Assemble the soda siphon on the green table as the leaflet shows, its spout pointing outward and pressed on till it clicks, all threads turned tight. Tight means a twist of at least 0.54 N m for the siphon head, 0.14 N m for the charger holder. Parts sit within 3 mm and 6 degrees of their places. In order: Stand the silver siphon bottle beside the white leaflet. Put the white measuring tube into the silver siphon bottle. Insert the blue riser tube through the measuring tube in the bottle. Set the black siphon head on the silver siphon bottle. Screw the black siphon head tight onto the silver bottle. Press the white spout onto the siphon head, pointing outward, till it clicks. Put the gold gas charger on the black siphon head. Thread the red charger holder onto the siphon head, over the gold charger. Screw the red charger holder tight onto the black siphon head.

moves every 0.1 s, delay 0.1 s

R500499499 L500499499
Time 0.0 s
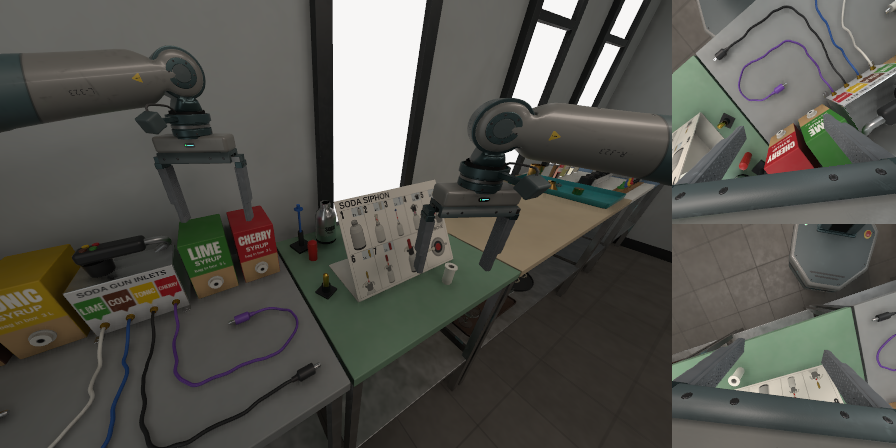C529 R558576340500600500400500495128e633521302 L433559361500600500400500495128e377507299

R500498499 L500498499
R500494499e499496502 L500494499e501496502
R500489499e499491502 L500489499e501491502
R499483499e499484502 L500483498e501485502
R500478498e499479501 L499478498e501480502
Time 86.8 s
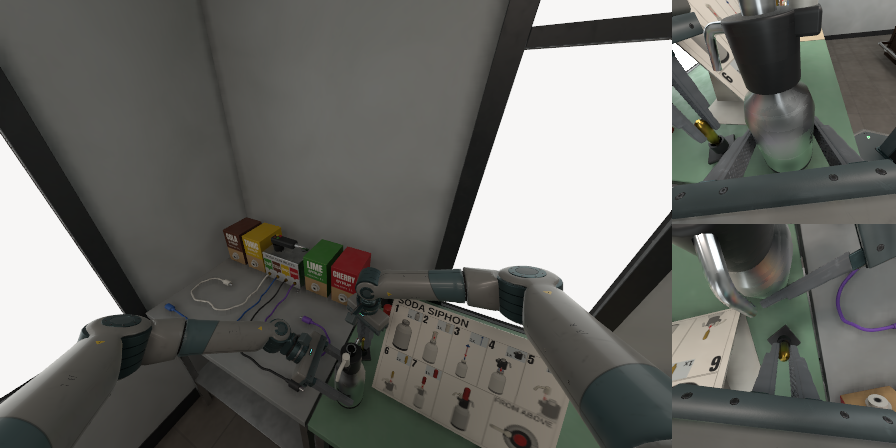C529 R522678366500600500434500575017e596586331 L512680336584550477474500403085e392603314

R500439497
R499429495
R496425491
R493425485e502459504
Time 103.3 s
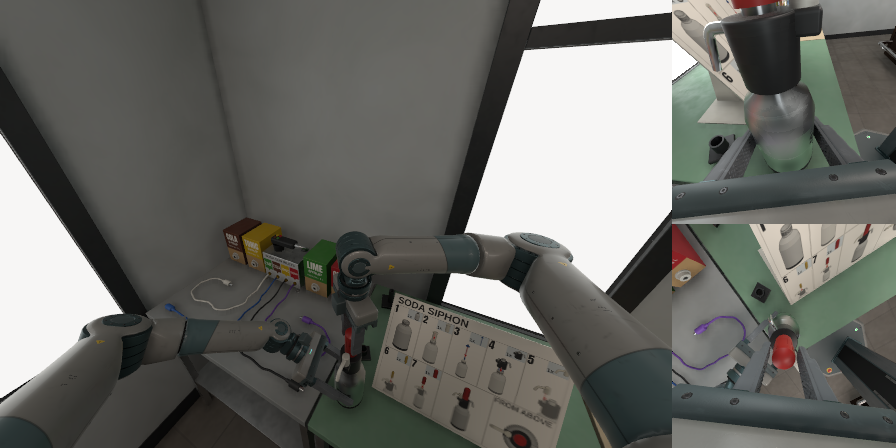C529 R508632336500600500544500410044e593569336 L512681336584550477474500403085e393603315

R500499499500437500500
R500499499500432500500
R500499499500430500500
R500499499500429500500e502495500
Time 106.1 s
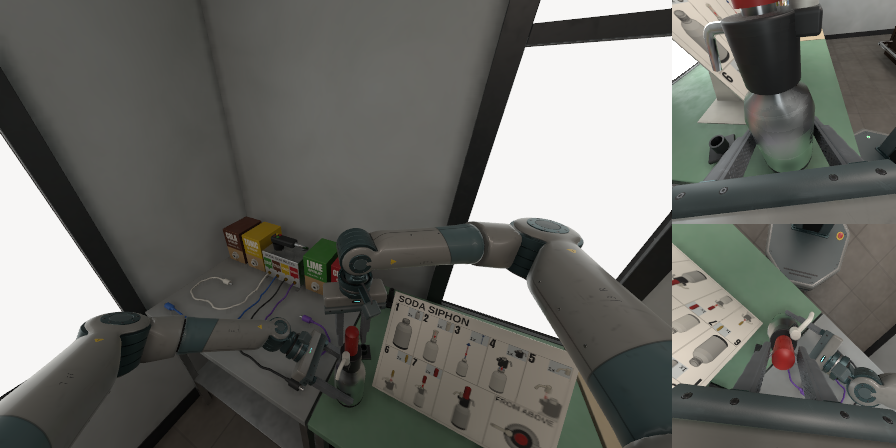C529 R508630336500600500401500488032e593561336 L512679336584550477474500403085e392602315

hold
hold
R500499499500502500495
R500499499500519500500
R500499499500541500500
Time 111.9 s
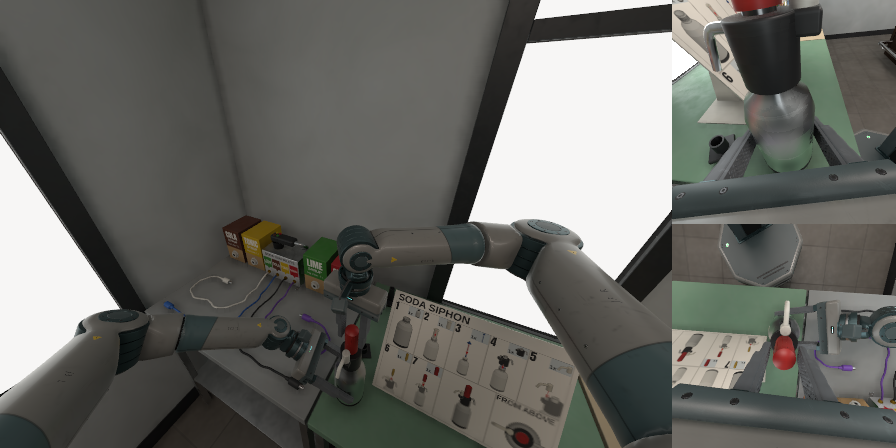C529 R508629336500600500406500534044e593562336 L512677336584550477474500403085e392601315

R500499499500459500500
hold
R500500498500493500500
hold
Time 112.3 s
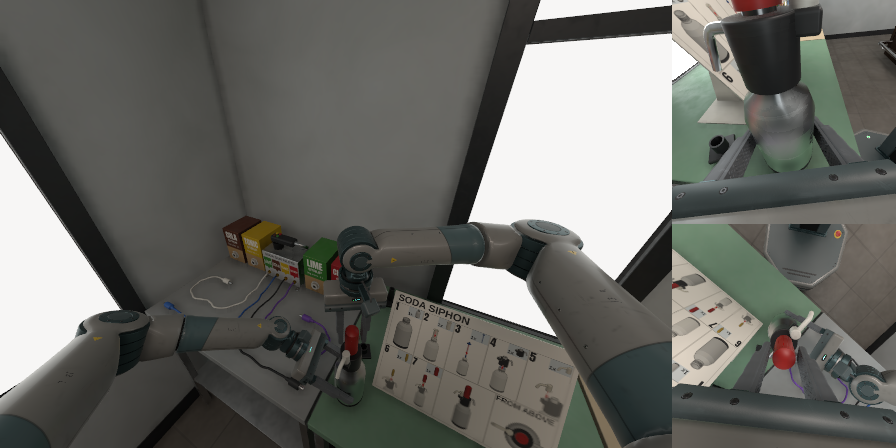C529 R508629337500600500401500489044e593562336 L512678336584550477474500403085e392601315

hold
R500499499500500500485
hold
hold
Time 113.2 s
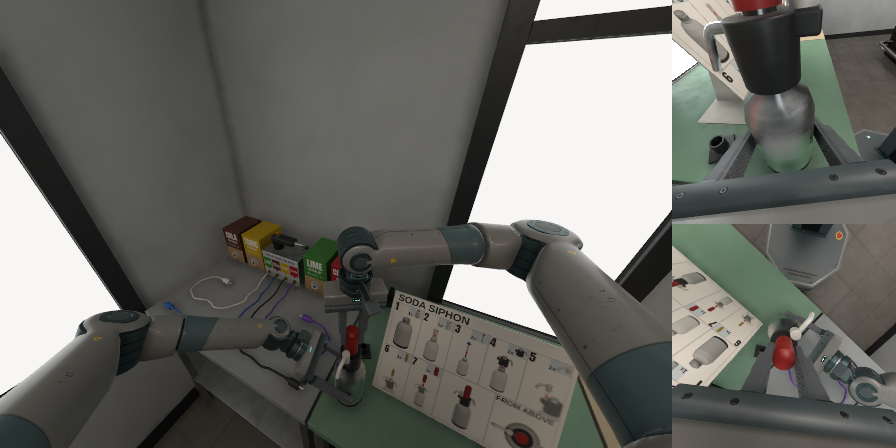C529 R508629336500600500400500499032e593562336 L512678336584550477474500403085e392601315

R500499499500567500500e500501500
R500499499500570500500
R500499499500571500500
R500499499500571500500
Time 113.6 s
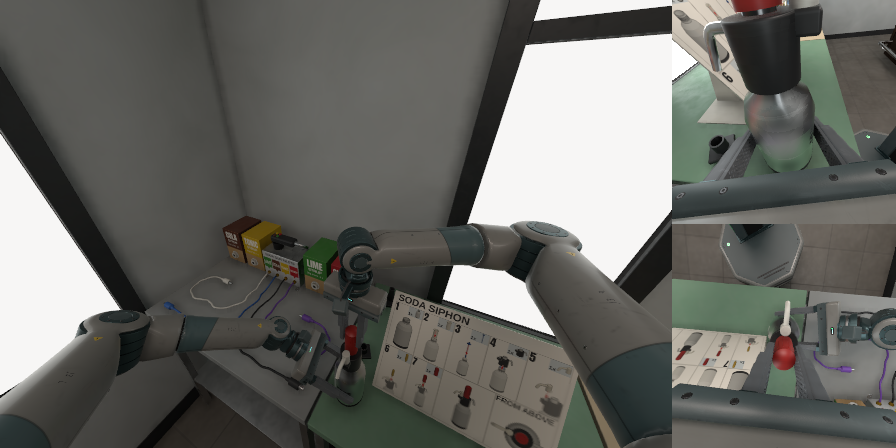C529 R508630337500600500426500567032e593563336 L512678336584550477474500403085e392601315

R500499498500570500500e500501500
R500499498500570500500
R500499498500571500500
R500499498500571500500
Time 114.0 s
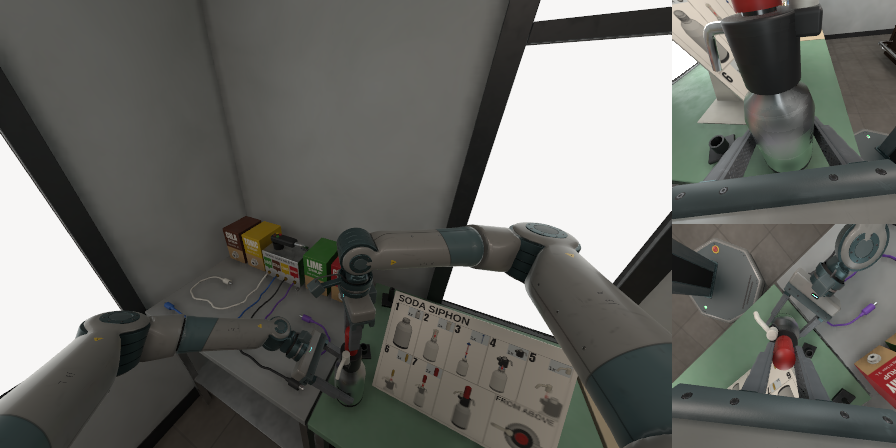C529 R508630336500600500498500600032e593564336 L512679336584550477474500403085e392602315

R501499499499571500500e500502500
R501499499499571500500
R501499498499571500500
R500499498500571500500
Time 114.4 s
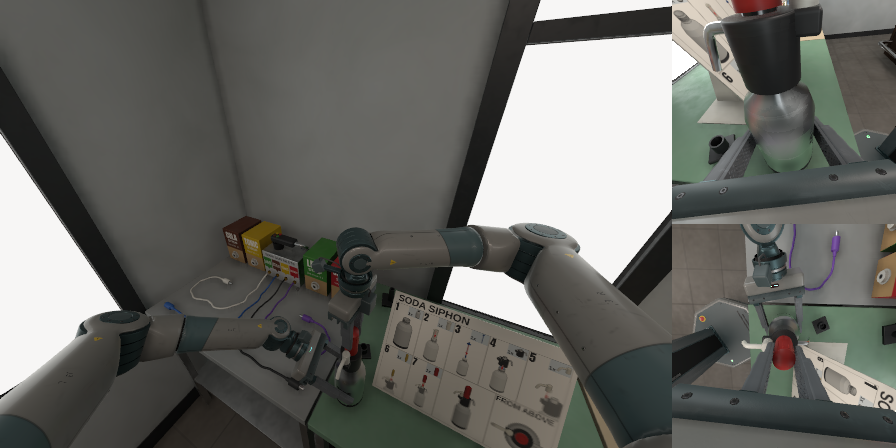C529 R508629337500600500571500570032e593563336 L512678336584550477474500403085e392601315

R500499498500570500500
R500499498500570500500e501502500
R500499498500571500500
R500499498500571500500
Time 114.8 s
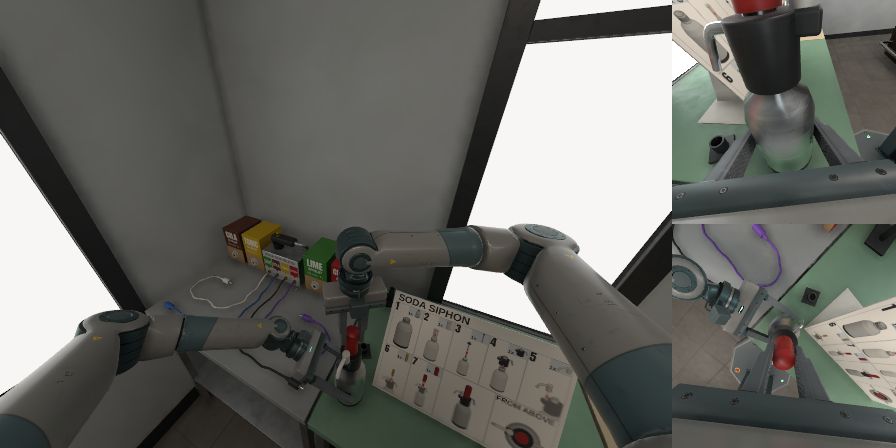C529 R509630337500600500600500497032e593564336 L512678336584550478474500403085e392601315

R500499498500571501500
R500499499500571501500e502502499
R500499499500569501500
R500499499500552500500
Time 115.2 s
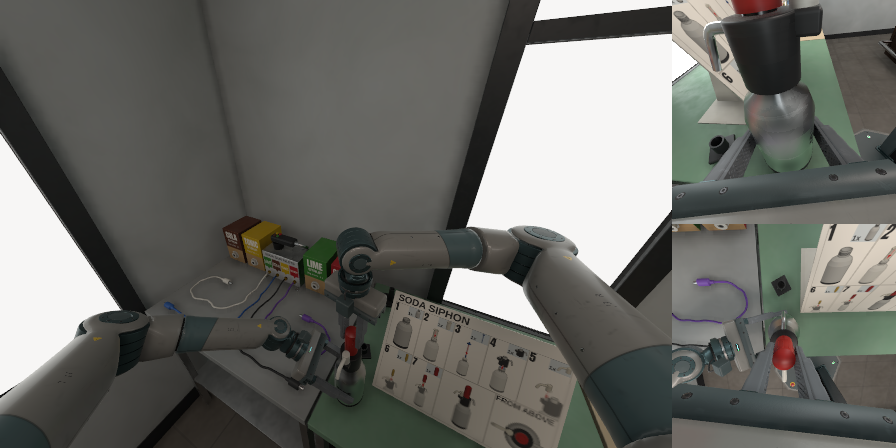C529 R509630336500600500566500425032e593566336 L512679336584550478474500403085e392602315

R500499499500530500500
hold
R500498498500504500500
hold
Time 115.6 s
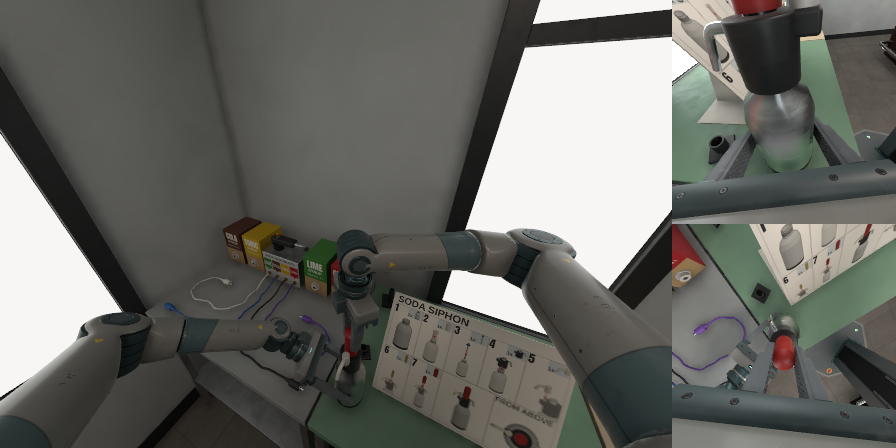C529 R509631337500600500535500406032e593567336 L512679336584550477474500403085e392602315

hold
hold
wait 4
R500498498500500500512
hold
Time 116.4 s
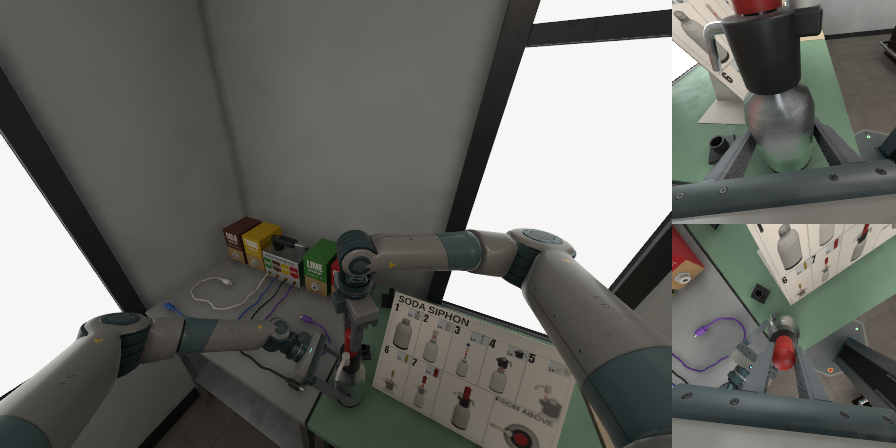C529 R508631336500600500535500406043e593567336 L512679336584550477474500403085e392602315

hold
hold
R500499499500492500500
R500499499500471500500
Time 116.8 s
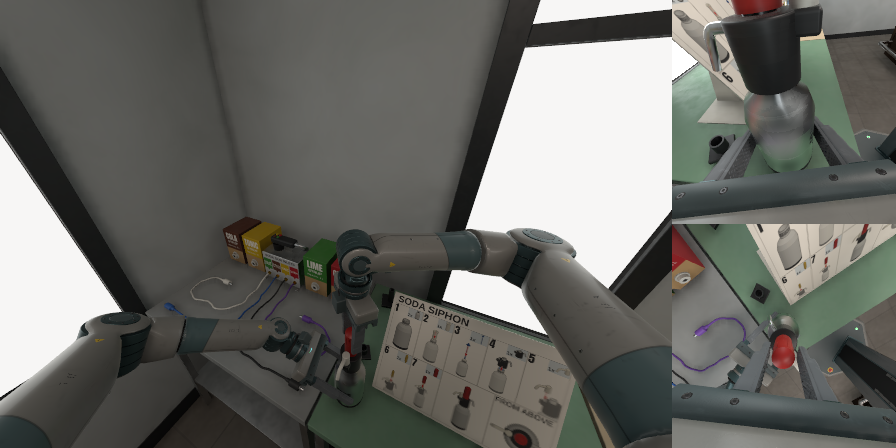C529 R508631336500600500536500407044e593567336 L512679336584550477474500403085e392602315

R500499499500450500500
R500499499500436500500
R500499499500431500500
R500499499500430500500
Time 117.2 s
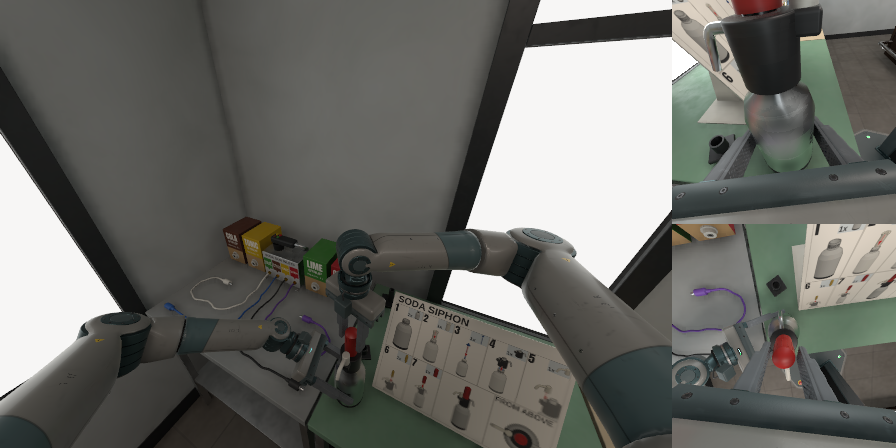C529 R508631336500600500585500447044e593566336 L512679336584550477474500403085e392602315

R500499498500430500500e502497500
R500499498500430500500
R500499498500429500500
R500499499500429500500
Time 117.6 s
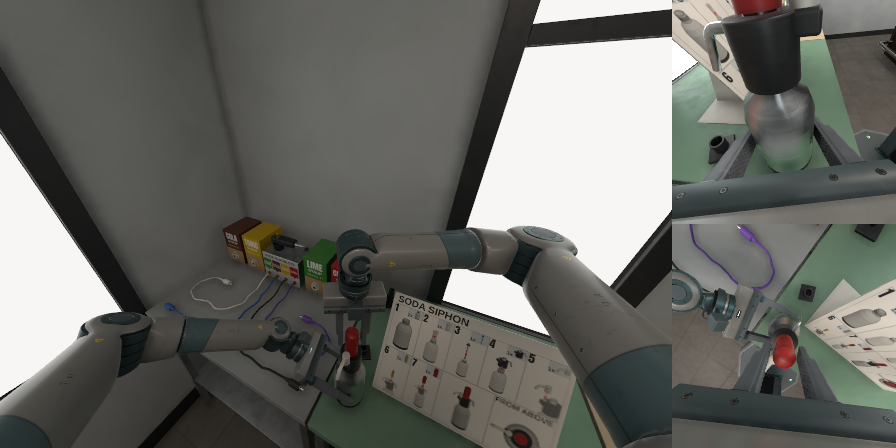C529 R508631336500600500597500524044e593565336 L512679336584550477474500403085e392602315

R500499499500429500500e501497500
R500499499500430500500
R500499499500430500500
R501499499500430500500
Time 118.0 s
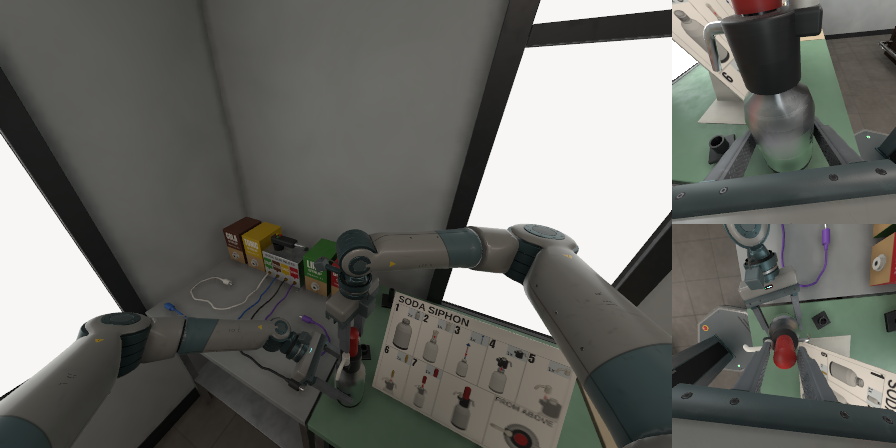C529 R508631336500600500549500587044e593564336 L512679336584550477474500403085e392602315

R501499499500429500500
R501499499500429500500
R500499498500429500500e501497500
R500499498500430500500
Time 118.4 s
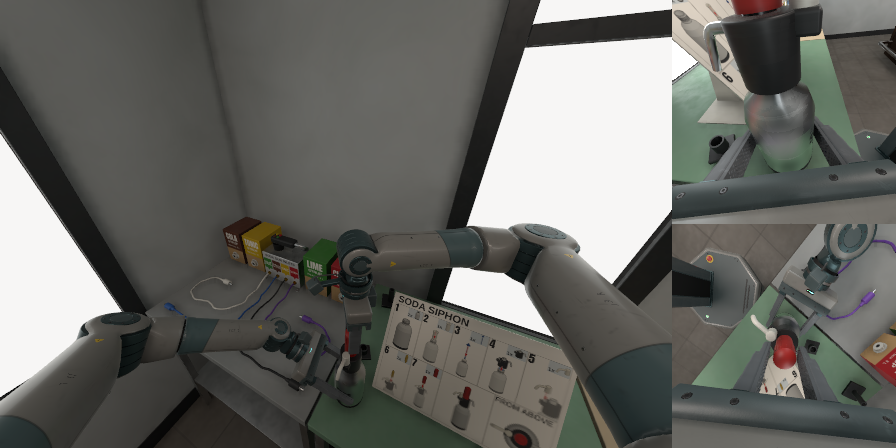C529 R509631336500600500470500595044e593564336 L512679336584550477474500403085e392602315

R500499499500430500500
R500499499500430500500
R500499499500429500500
R500499499500429500500e500496500
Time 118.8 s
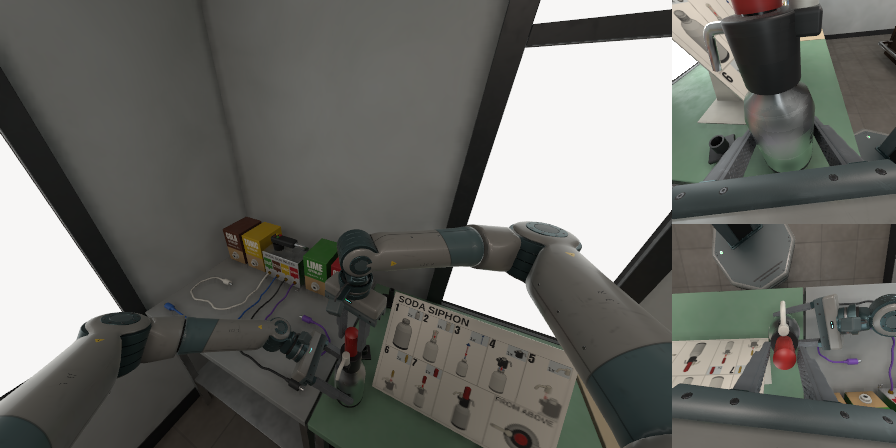C529 R509631336500600500410500544044e593563336 L512679336584550477474500403085e392602315

R500499499500438500500
R500499499500459500500
hold
R500499498500493500500
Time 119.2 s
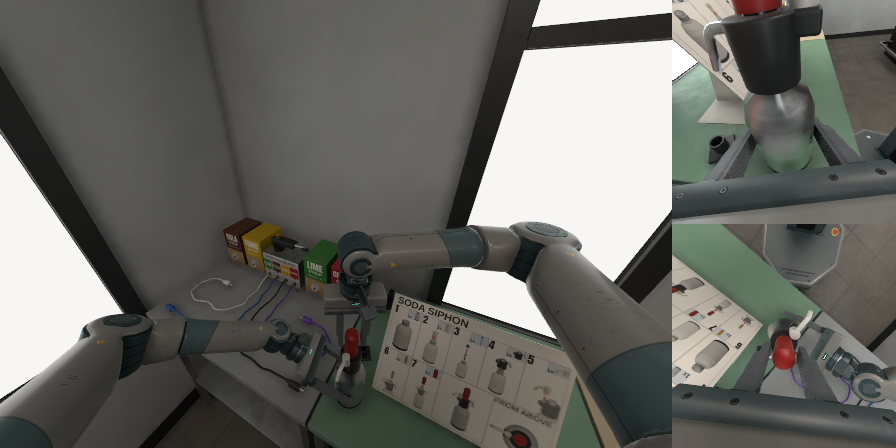C529 R508632336500600500400500490044e593563336 L512681336584550477474500403085e393603315

hold
hold
R500499499501500500485
hold
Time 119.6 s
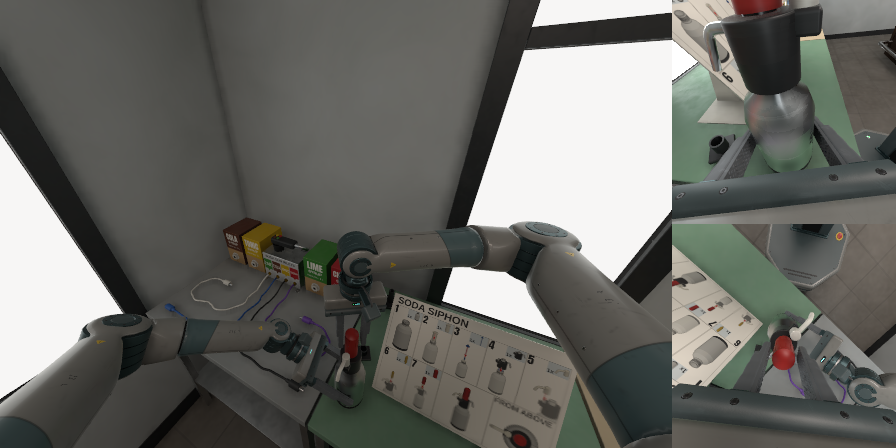C529 R508632336500600500401500489032e593563336 L512681336584550477474500403085e393603315

R500499499500502500500
R500499499500519499500
R500499499500542500495
R500499499500561500500
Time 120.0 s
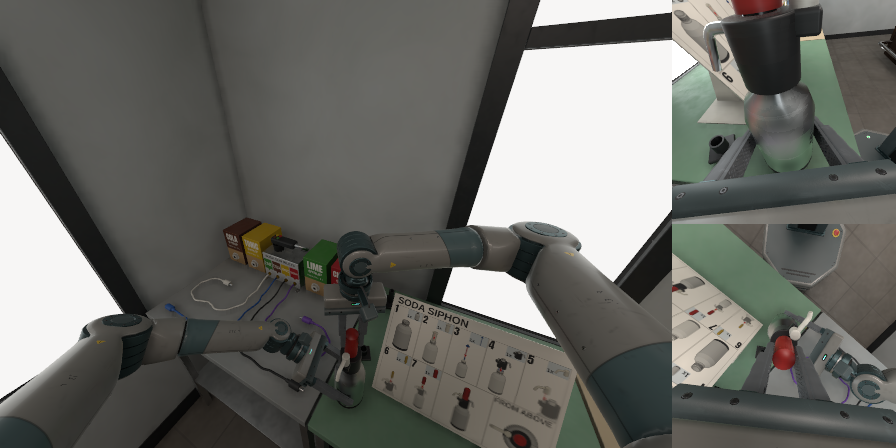C529 R508632336500600500400500507032e593563336 L512681336584550477474500403085e393603315

R500499499500570500500
R500499499500572500500
R500499499500573499500e498502501
R501499499500573500500
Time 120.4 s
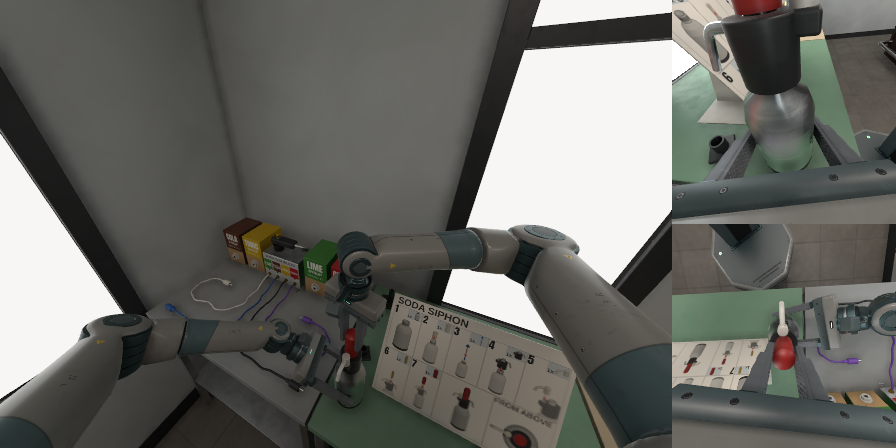C529 R508632336500600500436500577032e593565336 L512680336584550477474500403085e393603315

R501499499500574500500
R501499498500574500500
R501499498500574500500
R501499498499573500500e498502500
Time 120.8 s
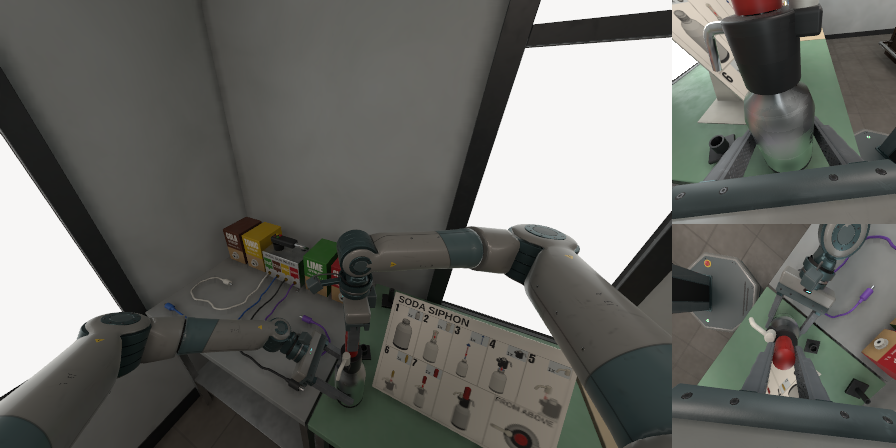C529 R508631336500600501516500599032e593565336 L512680336584550478474500403085e392602315

R501499498499573500500
R500499498499574500500
R500499498499574500500
R500499498499574500500
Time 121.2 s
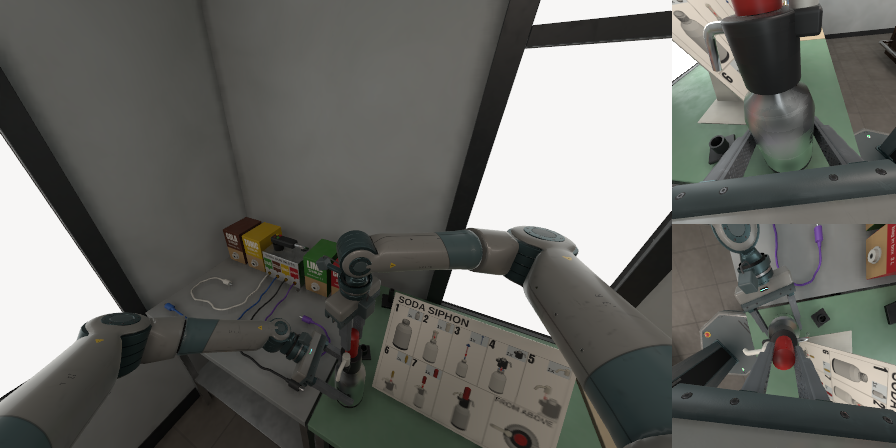C529 R508631337500600501584500554032e593566336 L512680336584550478474500403085e392602315

R500499498499573500500
R500499498500573501500
R500499498500574501500
R500499498500574501500e501504499
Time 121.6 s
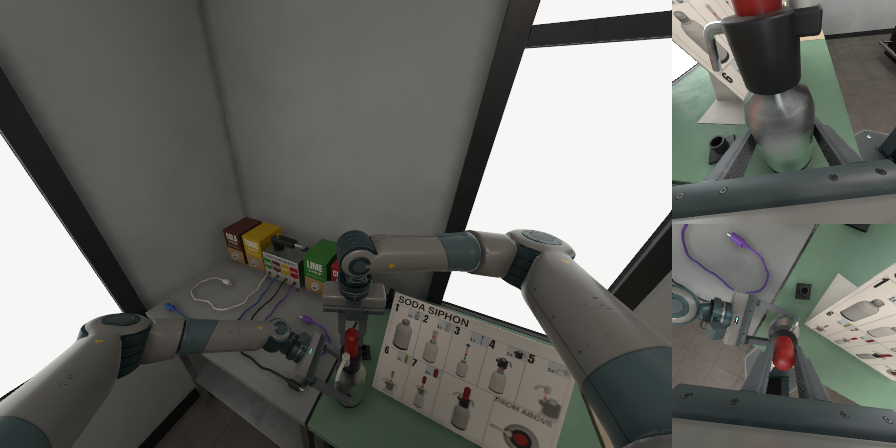C529 R509631337500600500596500473032e593568336 L512680336584550478474500403085e392603315

R500499498500572501500
R500499498500555501500
hold
hold
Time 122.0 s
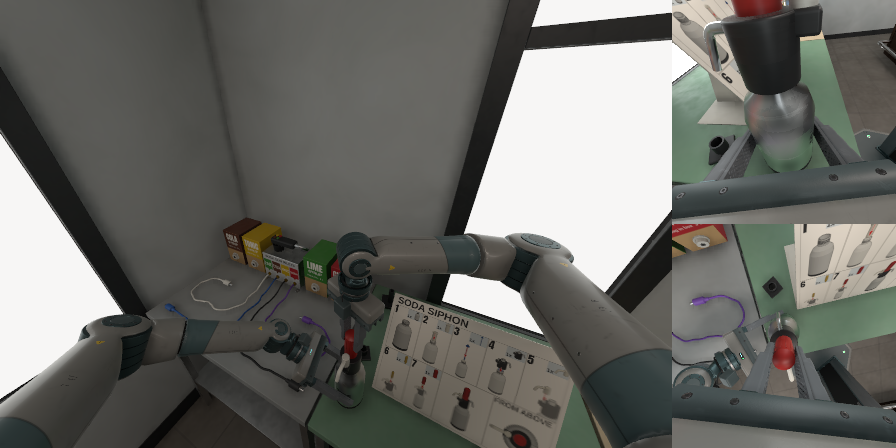C529 R509632336500600500559500419032e593569336 L512681336584550477473501404085e393603314

R499499499
R499499499500502500500
hold
hold
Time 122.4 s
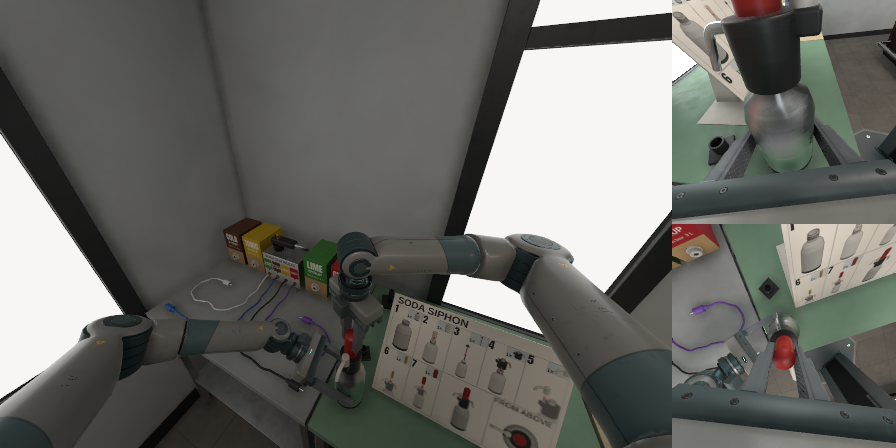C529 R508632336500600500557500418032e593570336 L512681336584550477473500404085e393603314

R500499499500501500538 L500499499500499501528
hold
hold
R500499499500501500500
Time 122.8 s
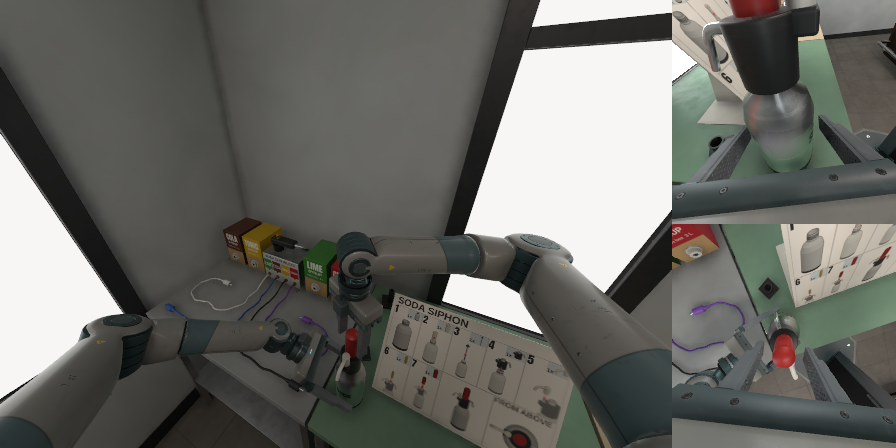C529 R508632337500600500556500417070e593570336 L512681336583550477474500404113e393603315

hold
hold
R500495498 L497497500
R500485498 L487491503
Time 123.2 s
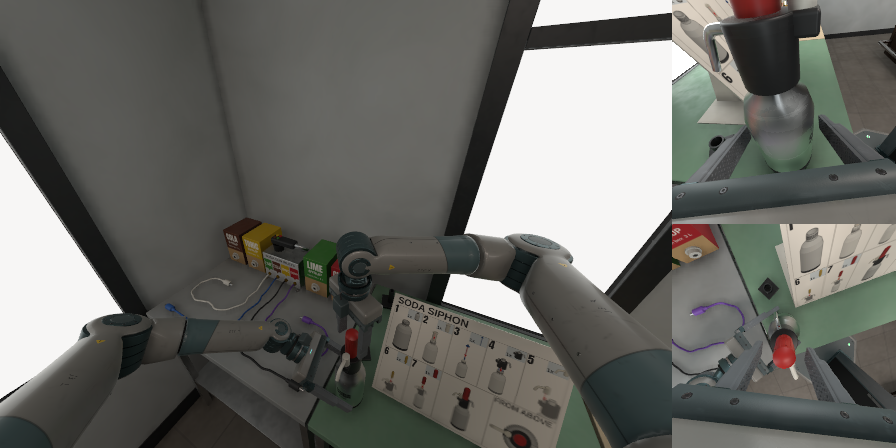C529 R508632337500600500556500417070e593569336 L512680336583550477474500403113e392603315

R500472496 L474483506
R499457488 L458474511
R498449477 L448465513
R497447464 L445457514
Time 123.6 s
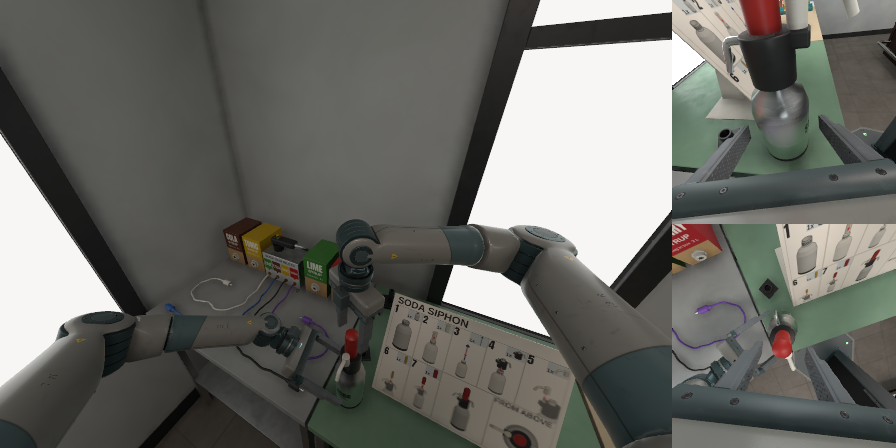C529 R508620334500600500556500417070e592562336 L501673339583550478474500403113e383597312

R497454457e493456501 L449455512e465469487
R498464459e494455500 L459460510e473472490
R499475468e495464499 L470470507e482480493
R500486481 L484482503e491490496
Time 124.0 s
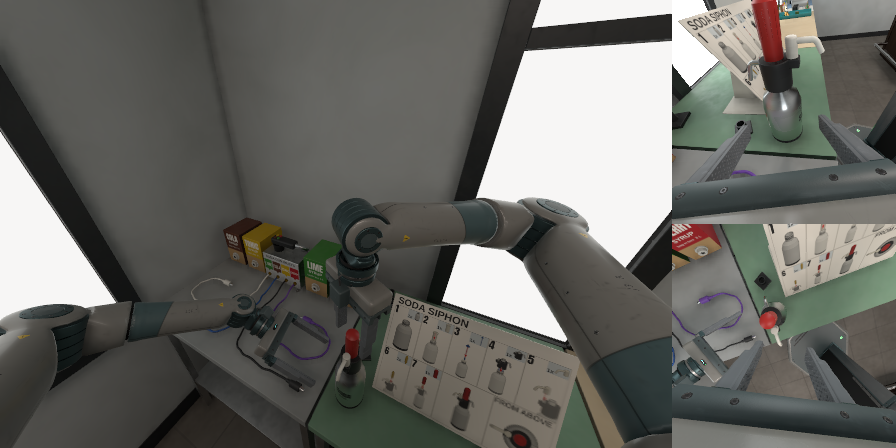C529 R508607321500600501556501417070e590548337 L486660343583551478474500403113e373587308

R501494491 Le497497499
L499497500
hold
hold
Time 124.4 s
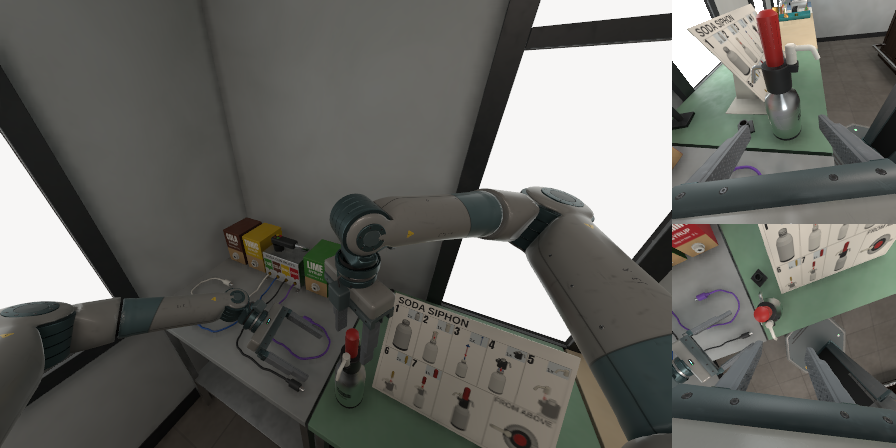C529 R507606319500600500556500417070e589546336 L484658344583550477474500403113e371586307

hold
hold
L501499499
L502500499
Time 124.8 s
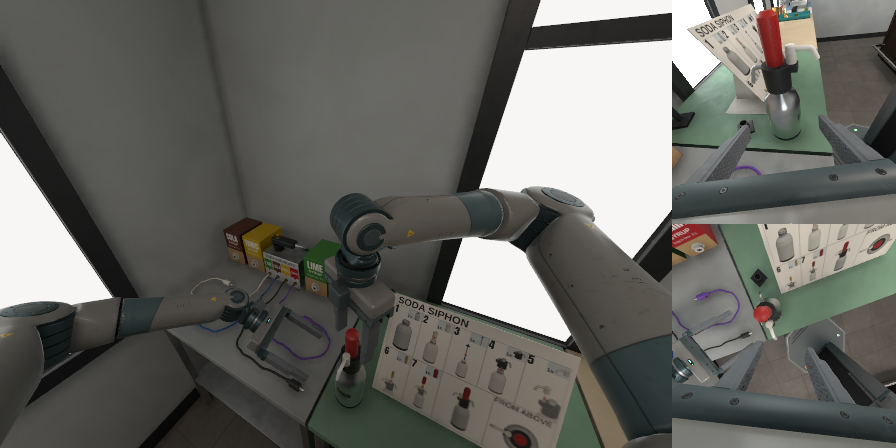C529 R507606319500600500556500417070e589546337 L484658344583550478474500403113e371586307

R501500499
hold
L501499499
hold
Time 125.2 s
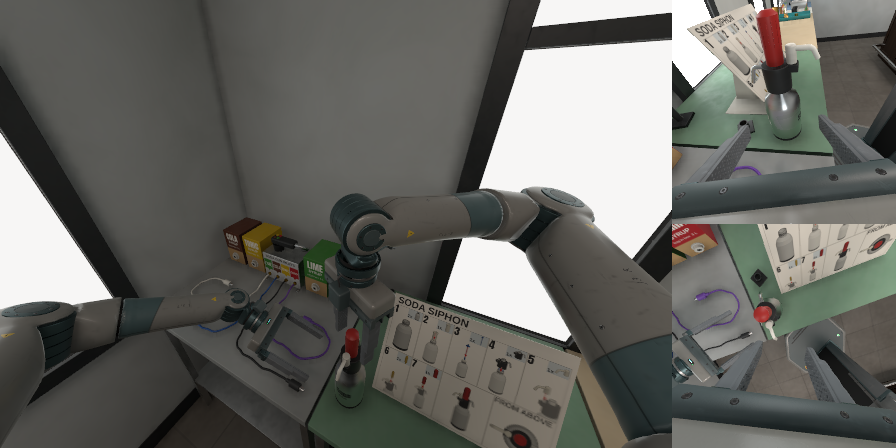C529 R507606319500600500556500417070e589546337 L484658344583550478474500403113e372586307

hold
hold
hold
hold
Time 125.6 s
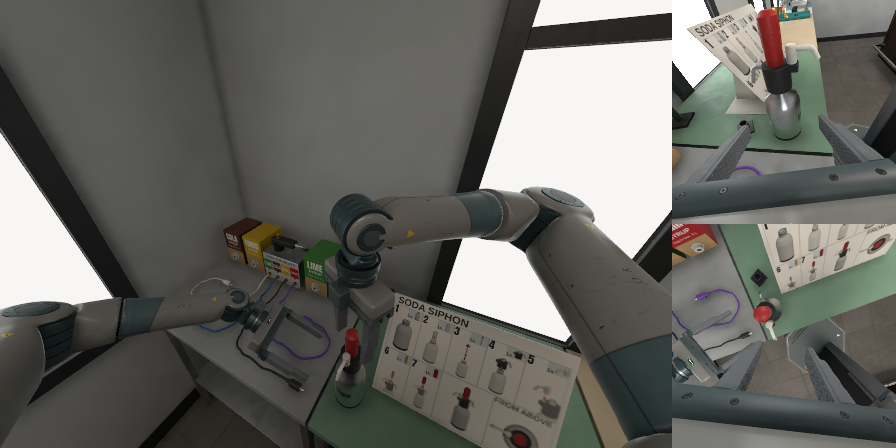C529 R507606319500600500556500417070e589546337 L484658344583550477474500403113e372586307

hold
hold
hold
hold
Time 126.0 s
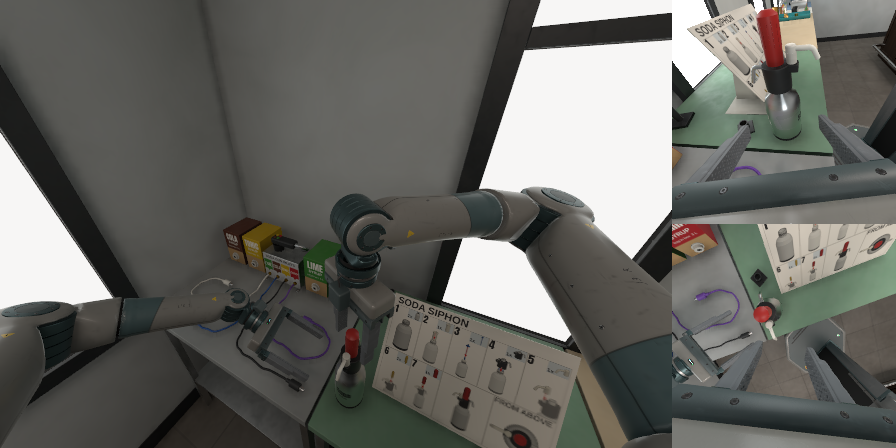C529 R507606319500600500556500417070e589546337 L484658344583550477474500403113e372586307

done
